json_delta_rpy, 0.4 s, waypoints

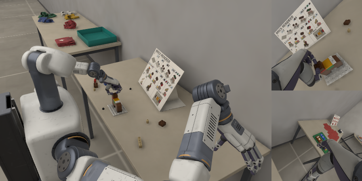R 498 -439 328, 0 0 -100, 42 -91 0, 96, tips 15 -12 123, 21 106 124, 4 106 125, -13 107 122, -28 104 102. L 452 409 95, 2 -1 -100, -99 12 -2, 9, tips 18 -30 106, 18 -61 108, 7 -45 64, -10 -43 57, -21 -41 52. Base. Camera 25 -700 853, 39 75 -53, 88 -48 -2

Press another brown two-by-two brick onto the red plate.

{"right": {"position": {"x": 0.1, "y": 0.1, "z": 0.2}}, "left": {"position": {"x": -2.1, "y": -0.2, "z": -14.7}, "rotation": {"roll": 0.0, "pitch": 0.1, "yaw": 0.0}, "grip": 0.00, "thumb": {"thumb_x": -1.0, "thumb_y": -3.2, "thumb_z": -1.4}, "index": {"index_x": 1.0, "index_y": 6.7, "index_z": -3.4}, "middle": {"middle_x": 0.0, "middle_y": 0.0, "middle_z": -1.0}, "ring": {"ring_x": 0.0, "ring_y": 0.0, "ring_z": -1.0}, "little": {"little_x": 0.5, "little_y": -0.4, "little_z": -0.4}}}
